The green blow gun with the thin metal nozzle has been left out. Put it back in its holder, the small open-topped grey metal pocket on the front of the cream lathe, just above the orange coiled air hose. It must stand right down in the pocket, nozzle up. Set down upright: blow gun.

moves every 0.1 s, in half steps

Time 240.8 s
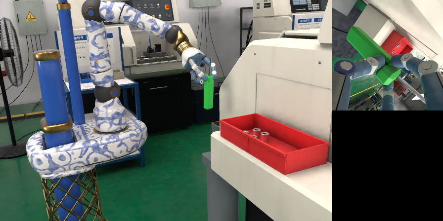C516 R534557543546562437538422450023t500487645i512508646m474516646e429490579

R483542599496502499500e513498517
R489544598496502499500
R493544599498500498500
R497546598498500498500
R501546598498500500500t500507497m523491490
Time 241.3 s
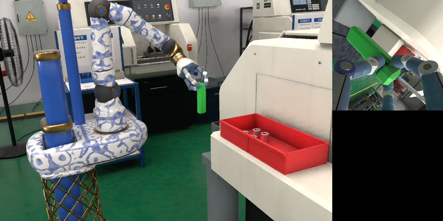C516 R530568567547560435536420453023t500487645i512508646m474516646e435489588

R507546600498500500500
R512544597498500500500
R515540591
R519532584
R515522563
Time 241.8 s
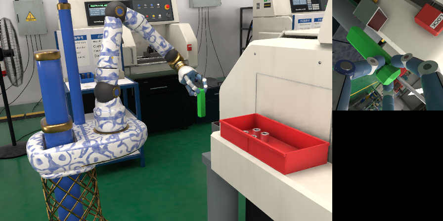C516 R533581595547558434536419454023t500487645i512508646m474516646e447492609

R511514543
R508508522t500506497i479497489
hold
hold
hold
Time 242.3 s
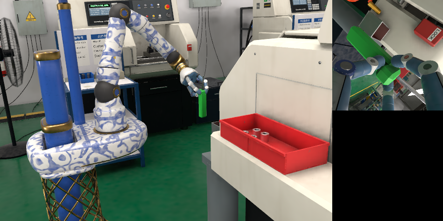C516 R534583601547558434536419454023t500487645i512508646m474516646e449494614

hold
Rt500505498m523492490
R506496491
R517492479500504500500
R528488463500510500500m524492489
R539484451498516500500
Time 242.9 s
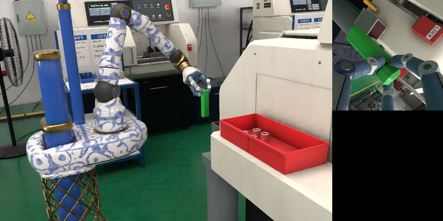C516 R538581597545559433535419452023t500487645i512508646m474516646e451494614

R545484444497518497500
R547484443498518498500
R545494444498514498500
R540514447
R529534461
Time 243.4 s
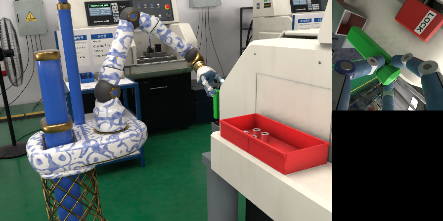C516 R550580582536557426527418449023t500487645i512508646m474516646e461499617

R512554482e531524527
R503562497e528526533
R500554502
R498544500
R498536500
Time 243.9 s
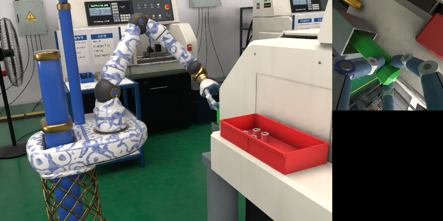C516 R552595579536557426527418450023t500487645i512508646m474516646e469505624

R500528502
R500522500
R500514500
R498508500
R500506500t501503499m523490490
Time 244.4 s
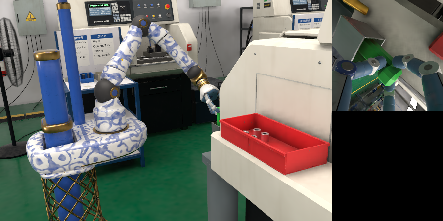C516 R552599580536557426527418450023t500489644i512510646m474519646e471508627

Rt501502499
Rt501501499
Rt500501500i489497496m512495496
Rt500501500i499500500m501500500
Rt500499500i501500500m499500500
Rt500498500i501500500m499500500
